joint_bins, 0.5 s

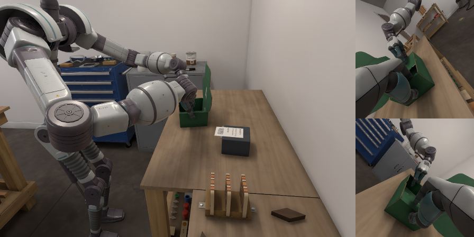R joints 59 49 -62 102 96 -46 -61, 650 -95 79, 27 23 -93, 1 97 24, 15, tips 22 34 153, 23 83 154, 9 55 80. L joints 52 47 -56 102 88 -48 -59, 640 92 48, 28 -19 -94, -1 98 -20, 0, tips 19 -50 151, 25 -74 154, 9 -56 77. Torso joints 552. Base. Camera 584 -1106 559, -1 89 -45, 100 -2 -6

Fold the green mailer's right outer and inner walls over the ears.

153 119 100 136 66 98 179 51 127 122 129 128 133 129 128 128 133 128 128 128 127 128 128 128 0 128 128 128 128 128 128 128 128 128 129 128 128 128
